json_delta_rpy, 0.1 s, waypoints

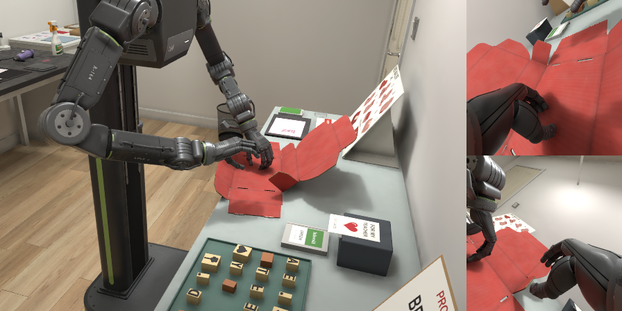R 375 -123 916, 62 41 -67, 55 38 74, 39, tips 13 13 105, 18 65 105, 4 65 105, -11 66 102, -23 68 92. L 368 49 814, 0 -1 -100, -90 43 -1, 29, tips 13 -20 103, 17 -59 104, 4 -63 104, -11 -66 102, -24 -68 92. Base. Camera 589 -1136 1430, -22 87 -44, 96 27 5

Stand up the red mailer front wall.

{"right": {"position": {"x": 12.7, "y": -14.4, "z": -1.0}, "rotation": {"roll": -1.1, "pitch": 2.2, "yaw": 7.5}, "thumb": {"thumb_x": 0.1, "thumb_y": -0.1, "thumb_z": 0.0}, "index": {"index_x": 0.0, "index_y": 0.1, "index_z": 0.0}, "middle": {"middle_x": 0.0, "middle_y": 0.3, "middle_z": -0.6}, "ring": {"ring_x": 0.0, "ring_y": -0.2, "ring_z": 0.0}, "little": {"little_x": 0.0, "little_y": 0.1, "little_z": 0.0}}, "left": {"position": {"x": -1.0, "y": 0.2, "z": -6.3}, "rotation": {"roll": 0.2, "pitch": 0.3, "yaw": 0.0}, "grip": 0.46, "thumb": {"thumb_x": -0.7, "thumb_y": 5.0, "thumb_z": 0.9}, "index": {"index_x": 0.7, "index_y": -4.7, "index_z": 0.9}, "middle": {"middle_x": 0.1, "middle_y": -2.3, "middle_z": 0.9}, "ring": {"ring_x": 0.0, "ring_y": -0.1, "ring_z": -0.3}, "little": {"little_x": 0.1, "little_y": -0.1, "little_z": 0.0}}, "base": {"forward": 0.2, "left": 0.9, "turn_left": 0.0}}
